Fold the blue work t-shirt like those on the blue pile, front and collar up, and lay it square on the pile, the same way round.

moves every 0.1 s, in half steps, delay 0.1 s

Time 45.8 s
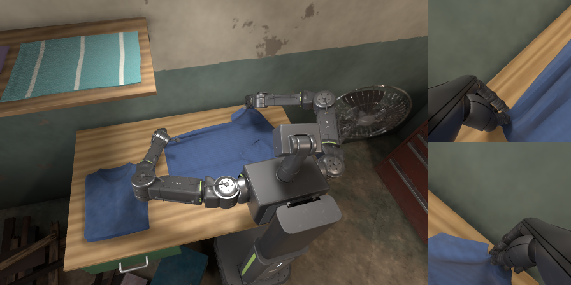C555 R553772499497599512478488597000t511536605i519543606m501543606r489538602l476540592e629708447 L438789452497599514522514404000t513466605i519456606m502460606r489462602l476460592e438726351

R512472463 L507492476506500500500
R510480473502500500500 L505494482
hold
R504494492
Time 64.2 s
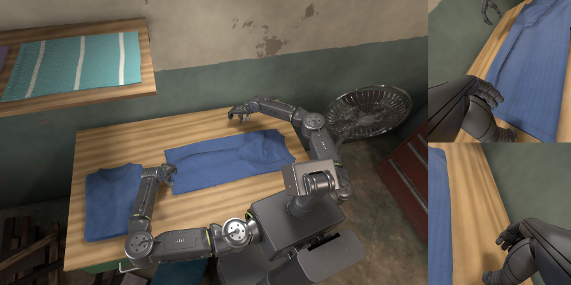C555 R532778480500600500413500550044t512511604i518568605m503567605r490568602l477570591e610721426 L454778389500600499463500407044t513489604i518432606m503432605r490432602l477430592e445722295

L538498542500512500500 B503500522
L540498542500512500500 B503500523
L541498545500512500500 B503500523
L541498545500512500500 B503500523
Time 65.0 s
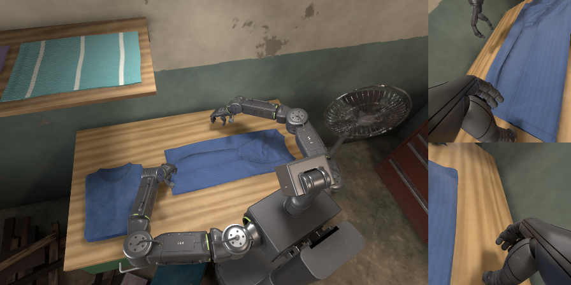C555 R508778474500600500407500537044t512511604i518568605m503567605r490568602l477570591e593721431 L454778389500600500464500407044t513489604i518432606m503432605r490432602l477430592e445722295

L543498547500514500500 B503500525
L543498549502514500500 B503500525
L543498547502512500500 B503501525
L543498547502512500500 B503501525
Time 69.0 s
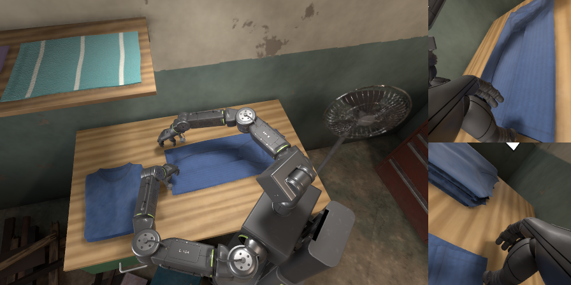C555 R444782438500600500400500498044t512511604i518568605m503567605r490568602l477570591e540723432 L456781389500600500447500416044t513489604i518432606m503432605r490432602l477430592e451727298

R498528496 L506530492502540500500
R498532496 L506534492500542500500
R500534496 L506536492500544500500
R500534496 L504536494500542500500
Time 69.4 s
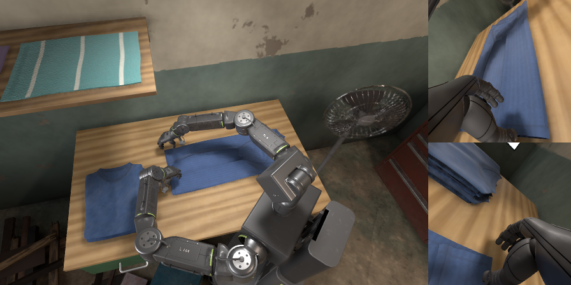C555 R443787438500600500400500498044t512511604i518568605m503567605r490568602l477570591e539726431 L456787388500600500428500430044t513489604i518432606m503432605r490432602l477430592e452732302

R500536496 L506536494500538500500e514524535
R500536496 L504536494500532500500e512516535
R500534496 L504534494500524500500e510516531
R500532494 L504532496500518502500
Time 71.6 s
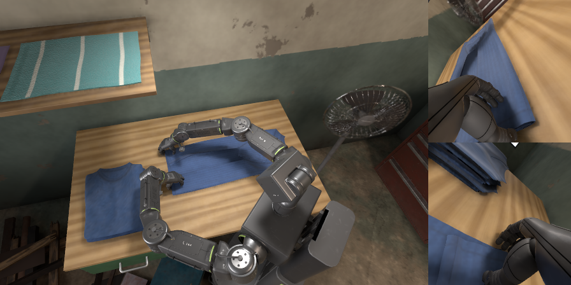C555 R443798437500600500400500499044t512511604i518568605m503567605r490568602l477570591e537733429 L457798388500600500412500453044t513489604i518432606m503432605r490432602l477430592e455739310

hold
L500498498
hold
R502500498 L502500498
R502502498 L502502498
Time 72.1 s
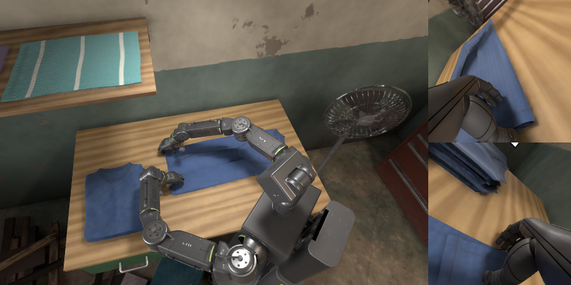C555 R443798437500600500400500499044t512511604i518568605m503567605r490568602l477570591e537733429 L457798387500600500412500453044t513489604i518432606m503432605r490432602l477430592e455739310

R502504498 L502504498
R502504496 L502504498
R502504496 L502506498
R504504498 L502506498
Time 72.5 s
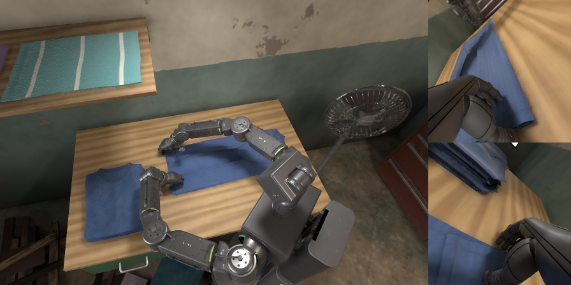C555 R443799437500600500400500499044t512511604i518568605m503567605r490568602l477570591e537734429 L457799387500600500412500453044t513489604i518432606m503432605r490432602l477430592e455739310

R504504498 L502506498
R504506498
hold
hold
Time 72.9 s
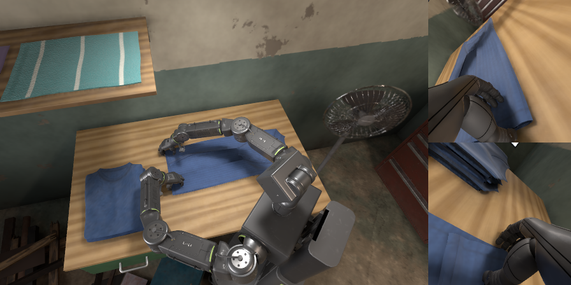C555 R443800437500600500400500499044t512511604i518568605m503567605r490568602l477570591e537734428 L457800387500600500412500453044t513489604i518432605m503432605r490432602l477430592e455739310

R502502498
Rt501499501
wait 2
Rt501505500i500495500m500495500r500495500l500494500 L502504500t500495500i500505500m500505500r500505500l500505500
R506504498 L504504500
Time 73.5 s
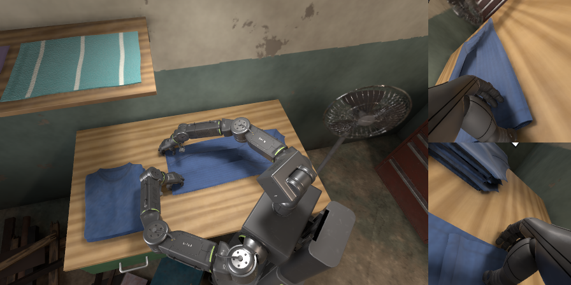C555 R443800437501600500400501499042t512512605i518567605m503566605r490567602l477568591e536734428 L457800387501600500412501453043t513488604i518433605m503433605r490433602l477432592e455740310

R508504498i500495500m500495500r500495500l500494500 L506504502t500495500i500505500r500505500l500505500
R508502498t501505500i500495500m500495500r500495500l500494500 L506504502t500496500i500505500m500505500r500505500l500505500
R508502498t500504500i500495500m500495500r500495500l500494500 L506504502t500496500i500506500r500505500l500505500
R510504499t500504500i500495500m500495500r500495500l500495500 L506504502t500496500m500504500r500505500l500505500
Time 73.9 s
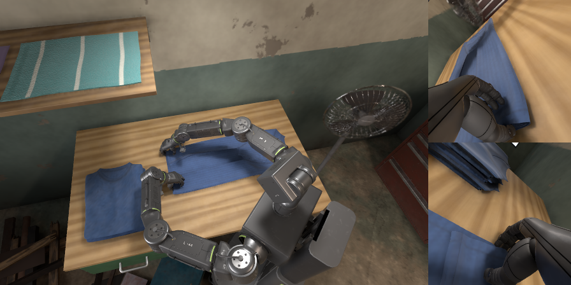C555 R444800437501600500400501499031t512516605i518560605m503559605r490560602l477560591e537734429 L458800388501600500412501453032t513483604i518438606m503438605r490440602l477439592e456740310

R510504499t500505500i500495500m500495500r500495500l500495500 L506504502t500496500i500506500m500504500r500505500l500505500
R510504499t501505500i500495500m500495500r500495500l500495500 L508504502t500496500i500506500m500504500r500505500l500505500
R510504501t501505500i500495500m500495500r500495500l500495500 Lt500496500i500506500m500504500r500505500l500505500
R510504499t501505500i500495500m500495500r500495500l500495500 L506504500t500495500i500507500m500504501r500505500l500505500
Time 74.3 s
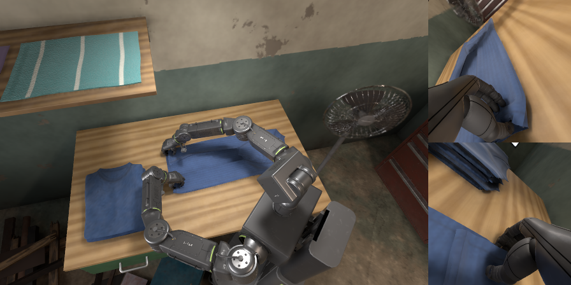C555 R445800437500600500400500499020t512521605i518554605m503553605r490554602l477554591e539733430 L459800389501600500412501453023t513479605i518444606m503443605r490446602l477445592e456740311

R510504499t501505500i500495500m500495500r500495500l500495500 L506504500t500495500i500507500m500504501r500505500l500505500
R510504499t500505500i500495500m500495500r500495500l500495500 L506504502t500495500i500507499m500505500r500505500l500505500
R510504499t501505500i500495500m500495500r500495500l500495500 L506504502t500495500i500508499m500506500r500505500l500505500
R510504499t500505500i500494500m500495500r500495500l500495500 L506504500t500495500i500508500m500505500r500505500l501506500
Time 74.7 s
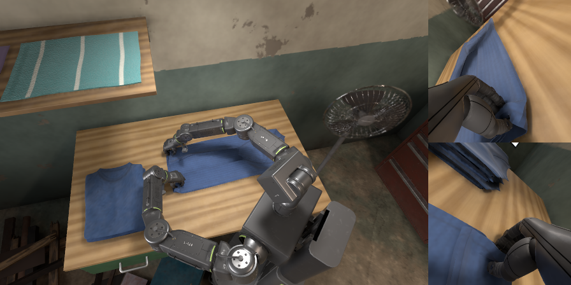C555 R446800437500600500400500499010t512526605i518549606m503548605r490549602l477548592e540733431 L460799389501600500412501453013t513474605i518449606m503448605r490451602l476451592e456740311

R510504499t501505500i500494500m500495500r500495500l500495500 L506504500t500494500i500506500m500505500r500505500l501506500
R510504499t501505500i500493499m500494500r500495500l500495500 L506504500t500493499i500508498m500506499r500506500l500506500
Rt501505500i500492498m500494499r500495500l501496500 L506504500t500492499i500509497m500506499r500506500l500505500
Rt501506500m500494499r500495500 Lt500496499i500503499m500506500r500506499
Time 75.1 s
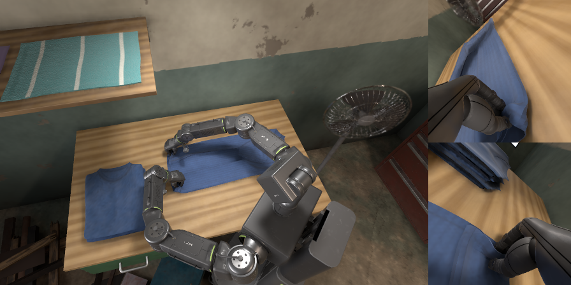C555 R447800437500600500400500499002t512529605i518545606m503544607r490543603l476542592e541733432 L461799390500600500412501453005t512473606i518455606m503454605r489457603l476458592e456740311

R504504500t501508498i499493498m501496498 Lm500505500
R504504500t503520492i497487495m501492496 Lm500506500
R504504500t504531485i496481491m502488494r500498499 Lt501487496i499505498m500502498
Rt505534482i498478489m501487493 Lt503475492i498511496m501505497
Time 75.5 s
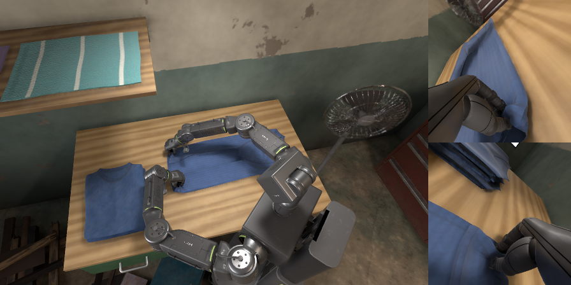C555 R448799437500600500400500499000t511531605i516544606m502542607r490539603l477540592e541732433 L462799390500600500411500453004t512474606i518456606m503458606r489460602l477460592e456740311

Lt504465484i498516493m501507495
Lt505464482i498518491m501509495
Lr502505498
hold
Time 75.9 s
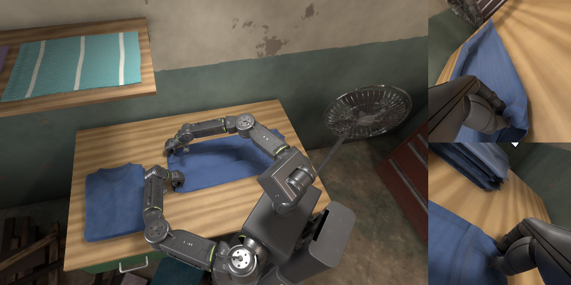C555 R448799437500600500400500499000t513531605i518543606m504543607r490538602l477540592e542732433 L462799390500600500412500453001t512471605i519457606m502458605r489460603l477460592e456740311

Rt504533483
Lt505465482
R504502498
R506496500500500502500 L504496498
R508488500 L506488500498500502500
R512476501 L510476501
R516464503500500504500 L514464503498500504500
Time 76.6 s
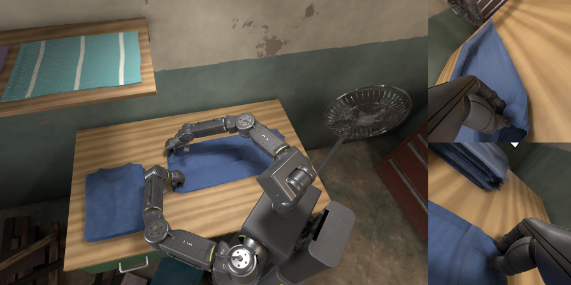C555 R448799437500600500400500499000t513531605i518543606m505543607r490538602l477540592e543731434 L462799390500600500412500453001t512471605i519457606m502458605r490460603l477460592e456739311

R520454503 L518454503498498504500
R524448503500500506500 L522448503498500504500
R528442506500498506500 L526444506498500504500
R532440506 L530442506498500504500e497464510
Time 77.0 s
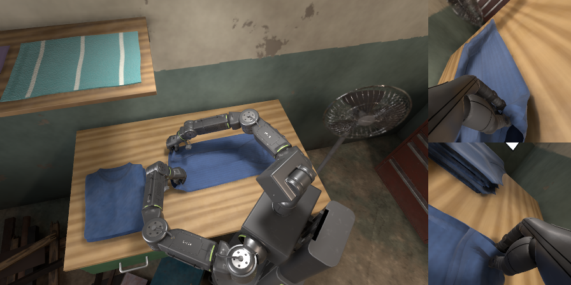C555 R451793438498600500400498499000t513531605i518543606m505543607r490538602l477540592e547728437 L464793391498600499412497453001t513471605i519457606m502458605r490460603l477460592e455736311

R536438508500500504500 L534438508498500504500e499462510
R538436508500500504500 L538438508498500504500e500458508
R540438508500500504500e545466519 L540440508498500504500
R542442509500500504500 L540442508498500504500
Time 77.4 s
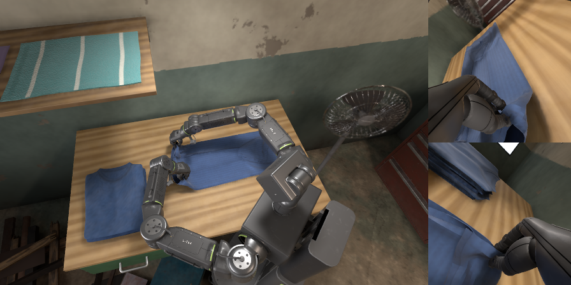C555 R457781440494600500400494498000t513531605i518543606m505543607r490538602l477540592e556721442 L470782392495600497412494453001t513471605i519457606m502458605r490460603l477460592e454728312

R540446508500500504500 L538446508
R538450508 L536450506498500502500
R532458506500500502500 L532460504498500502500
R526468504500500502500 L526468504
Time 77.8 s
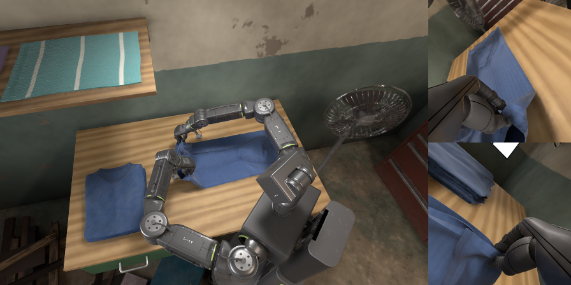C555 R463773441492600500400492498000t513531605i518543606m505543607r490538602l477540592e564717444 L476773394493600496412492453001t513471605i519457606m502458605r490460603l477460592e455723313

R516478501 L516480501
L508488500
R504496498
hold
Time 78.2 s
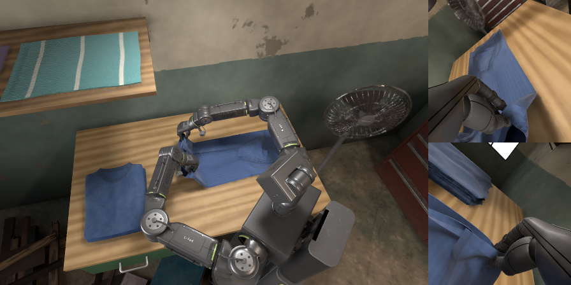C555 R465770442491600500400491498000t513531605i518543606m505543607r490538602l477540592e566716445 L478770395493600495412491453001t513471605i519457606m502458605r490460603l477460592e455722314

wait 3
R500498496
hold
hold
R508486500 L510488499500500502500
R520474503500500502500 L520474499
R532458508 L534458502500500504500
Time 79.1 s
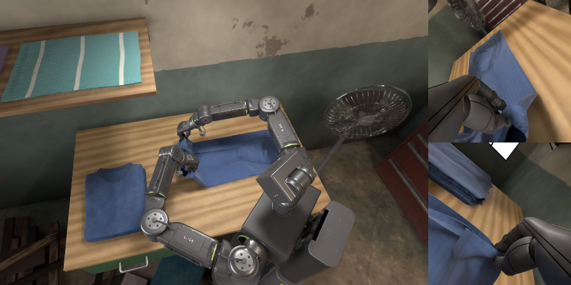C555 R466769442491600500400491498000t513531605i518543606m505543607r490538602l477540592e567716445 L479769395492600495412491453001t513471605i519457606m502458605r490460603l477460592e455721315

R543448513500500504500 L544448505
R553438515500502504500 L556438507498500504500
R561432518500502504500 L564434508498500504500
R569430520500502504500 L572430510498500506500e522450531
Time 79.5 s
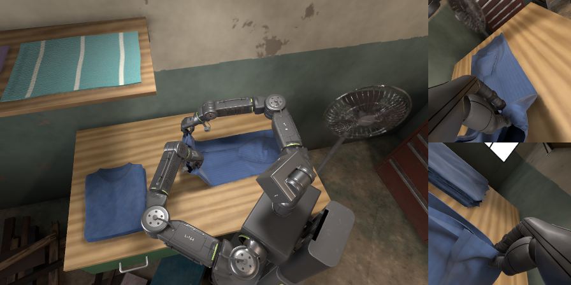C555 R471762444489599500401489499000t513531605i518543606m505543607r490538602l477540592e574714446 L485762396491599495412489453001t513471605i519457606m502458605r490460603l477460592e456717316

R575430521500502506500 L575432511498500506500e528436532
R579434523 L581434513e534428534
R583438523500502504500 L583440513498500504500e538434536
R583444523500502504500 L583444515
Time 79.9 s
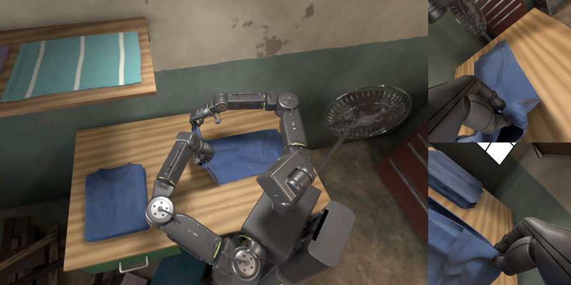C555 R483751448486599500401486500000t513531605i518543606m505543607r490538602l477540592e587712447 L497751398487599493413486453001t513471605i519457606m502458605r490460603l477460592e460707321

R583448521 L581452515498500502500
R577458519 L575458515498500502500
R569464516500500502500 L569466512
R559472514 L558472509500500502500
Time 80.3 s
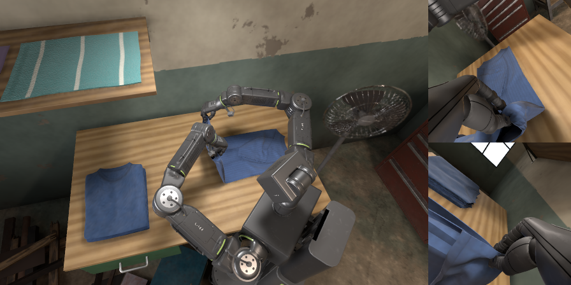C555 R498742452484599500401484501000t513531605i518543606m505543607r490538602l477540592e602713446 L511742401485599492413483454001t513471605i519457606m502458605r490460603l477460592e468698329

R547478511500502502500 L548480507
R532486506 L530486504
hold
hold
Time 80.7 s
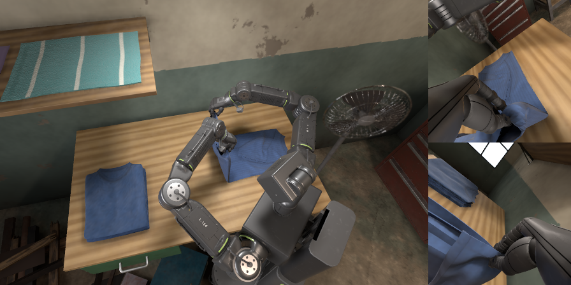C555 R505738454482598500402482502000t513531605i518543606m505543607r490538602l477540592e608715444 L519739403485598492413483454001t513471605i519457606m502458605r490460603l477460592e471697331

hold
hold
hold
hold
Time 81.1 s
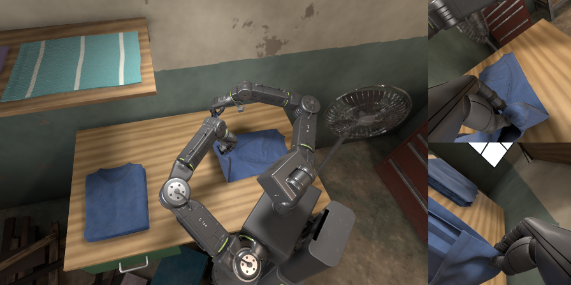C555 R505738455482598500402482502000t513531605i518543606m505543607r490538602l477540592e608715444 L519739403485599492413483454001t513471605i519457606m502458605r490460603l477460592e471697331

hold
L500498494
hold
hold
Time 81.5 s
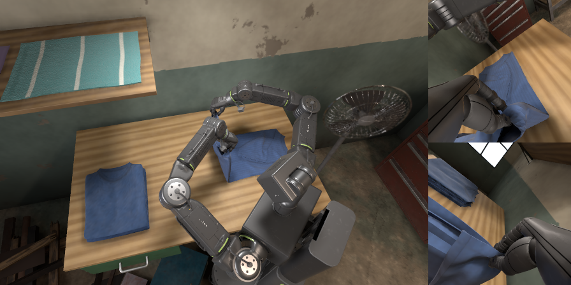C555 R505738455482598500402482502000t513531605i518543606m505543607r490538602l477540592e608715444 L519739403485599492413483454001t513471605i519457606m502458605r490460603l477460592e471697331

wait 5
R498498496 L500500496
R494498494500498500500 L496500494 B500499499
R489498489 L491500489500498502500 B499498496
R483498487500496500500 L487498487e495494488 B499496494
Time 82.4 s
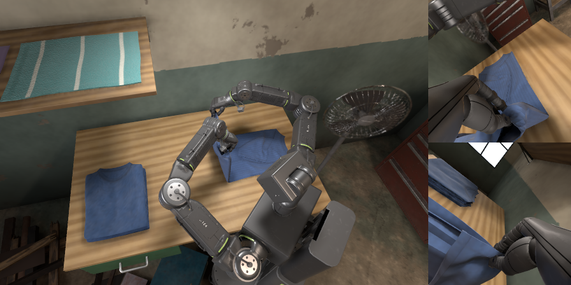C555 R505738454483598500402483502000t513531605i518544606m505543607r490538602l477540592e608714445 L519739403485599492413483454001t513471605i519457606m502458605r490460603l477460592e471697332

R477498483e476488505 L483498483500496500500e491494483 B498495493
R469498478500496500500 L477498481500496500500 B498494491
R460496474500494500500 L469498476500494500500 B498494489
R454498469500494500500 L464498472500494500500 B497493487
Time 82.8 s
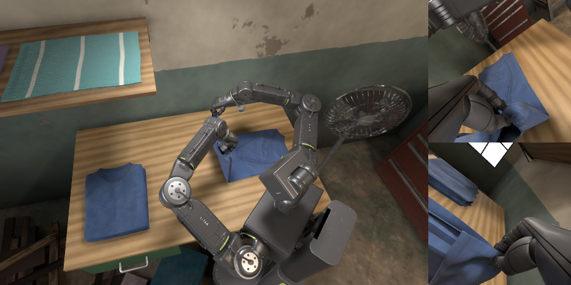C555 R506738455483598500402483502000t513531605i518543606m505543607r490538602l477540592e609713446 L520739403484598492413482454001t513471605i519457606m502458605r490460603l477460592e471696332

R446498465500492500500 L460498470500492500500 B497491486
R442498460502492502500 L458498467500492500500 B497490485
R438498460502492502500 L454498465500492500500 B496490483
R433498456500492500500 L448500461498490500500e469500452 B495489481
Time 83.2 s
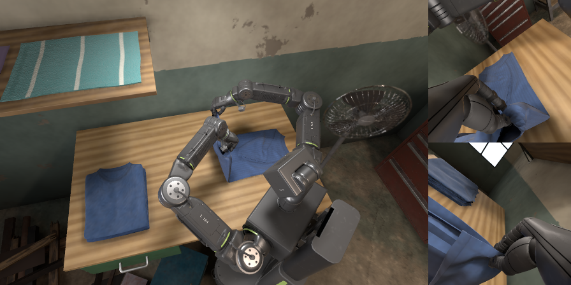C555 R506738455483599500402483502000t513531605i518544606m505543607r490538602l477540592e610710448 L520739404484598492413483454001t513471605i519457606m502458605r490460603l477460592e471696333

R427496451500490500500 L445498455498490500500e467498446 B496488480
R423498449500488500500 L443498454498490500500 B496487480
R417500449500488502500 L439498456500488500500 B495487479
R415500447500488502500e416482499 L435500454500488502500 B495486478
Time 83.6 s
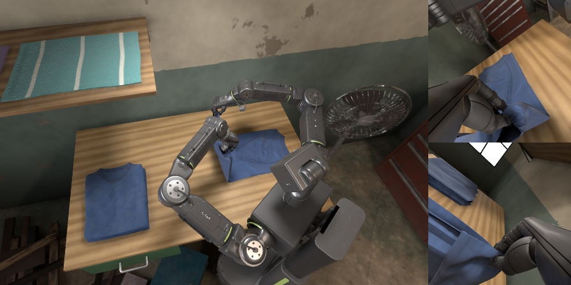C555 R507738456483599500401483502000t513531605i518544606m505543607r490538602l477540592e611708450 L520739404485598492413483455001t513471605i519457606m502458605r490460603l477460592e471696334

R413498443500488502500 L435498448500488502500 B495486476
R411496443502488502500 L433498448500488500500 B494486476
R409498442502488500500 L431498448500488500500e468508432 B494486476
R407498440502488500500 L429498448500488500500e470506430 B495485476
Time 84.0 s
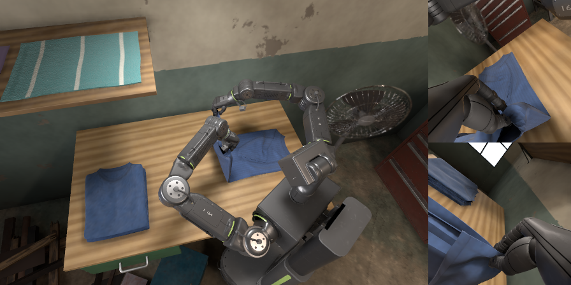C555 R507738456483599500402483502000t513531605i518544606m505543607r490538602l477540592e612705451 L520739404484598492413483455001t513471605i519457606m502458605r490460603l477460592e471698333

R405498440500488500500 L429498448498486500500 B495485476
R405500442500488502500 L429500450498486500500 B494485476
R407498440500488502500e405498482 L431498448498486500500 B494485476
R409498440500488502500e407498478 L433498448500488502500 B495486476
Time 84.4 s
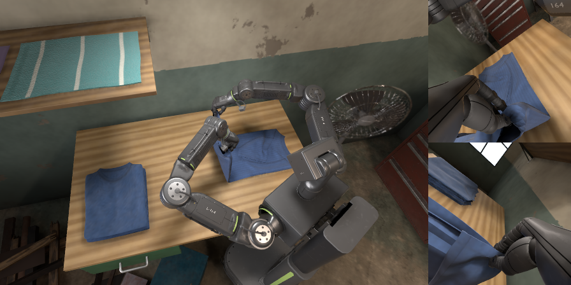C555 R507739456483599500401483503000t513531605i518544606m505543607r490538602l477540592e612704450 L520739404485598492413483454001t513471605i519457606m502458605r490460603l477460592e473699333

R411498443502488502500 L435498450500488502500 B495486477
R413500445502488502500 L435500452500488500500 B495486478
R417498447502488502500 L437500454498488500500 B495487478
R421498449500488502500 L441498454498490500500e486510437 B495488479
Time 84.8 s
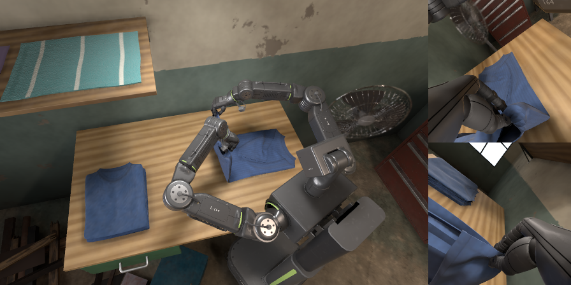C555 R507738455483599500401483502000t513531605i518544606m505543607r490538602l477540592e611704447 L520739403485598492413483454001t513471605i519457606m502458605r490460603l477460592e475702332

R425498451500490502500 L443498456500490502500 B496488480
R429498454500490500500 L446498459500490502500 B496488482
R434500458500492500500e428506468 L450498463500490500500 B496489483
R440498460500492502500e430506470 L456498465498492500500 B496491484
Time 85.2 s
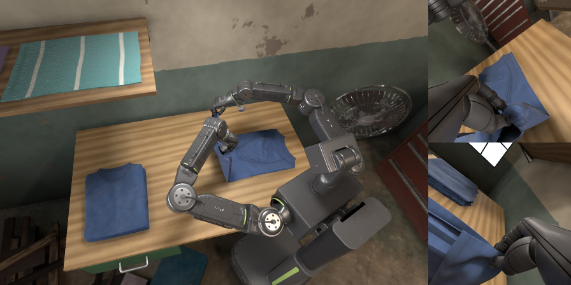C555 R506738455483599500401483502000t513531605i518544606m505543607r490538602l477540592e610706444 L519739403484598492413482454001t513471605i519457606m502458605r490460603l477460592e478704330

R444498463502492502500e440504468 L458498467498492500500 B497492485
R450498467502492502500 L462500472500492500500 B497492487
R458500473 L467500476500494500500 B498493489
R465498478500496500500 L475498480500494502500 B498494491
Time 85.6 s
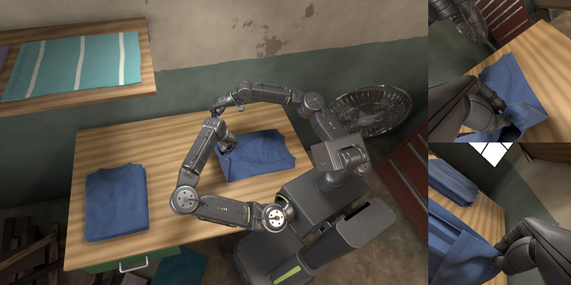C555 R505738454483599500401483502000t513531605i518544606m505543607r490538602l477540592e608707440 L519739402485599492413483454001t513471605i519457606m502458605r490460603l477460592e480706329

R471498480500496500500 L479498483 B498495493
R477498483 L485498485 B499497494
R487498487502498502500 L491498489500498500500 B500498496
R492500494 L494498494
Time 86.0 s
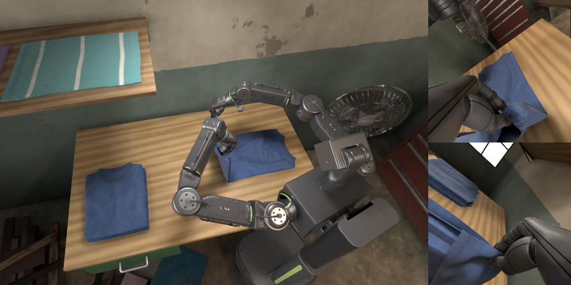C555 R505738454483599500401483502000t513531605i518544606m505543607r490538602l477540592e607707437 L518738402484598492413482454001t513471605i519457606m502458605r490460603l477460592e481707329

R498500496
hold
hold
hold
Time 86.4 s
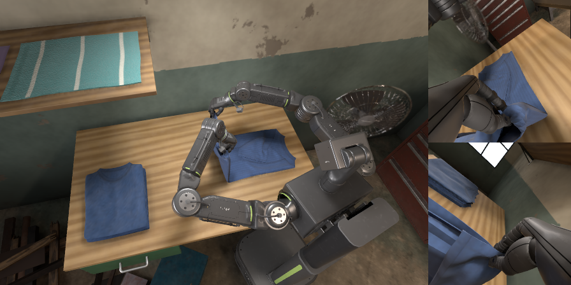C555 R504738454483598501402483502000t513531605i518544606m505543607r490538602l477540592e607707437 L518738402485598492413483454001t513471605i519457606m502458605r490460603l477460592e481707329

hold
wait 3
R516498501 L516498503
R530500506 L530500508e503488514
R547500511500500502500 L543500513e505484522
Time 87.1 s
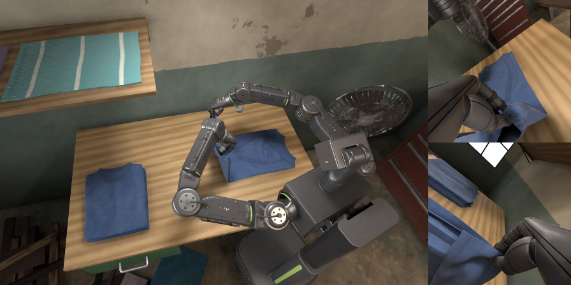C555 R504738454483598501402482502000t513531605i518544606m505543607r490538602l477540592e607707437 L518738402485598492413483454001t513471605i519457606m502458605r490460603l477460592e481707329

R557502515 L555502515e506484528
R567504518 L563504516e508486537
R571506518500500502500 L569506518e509486543
R579508519 L575508521e511484549
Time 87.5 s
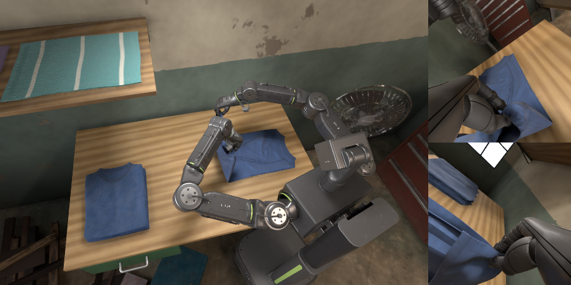C555 R513739456481598501402481502000t513531605i518544606m505543607r490538602l477540592e619707444 L527739405484598492413482454001t513471605i519457606m502458605r490460603l477460592e482704335

R585512521500500502500 L583512523e515482555
R591516524498500502500 L589516523
R595520524498500504500 L591520524
R597524524 L595524524500500502500
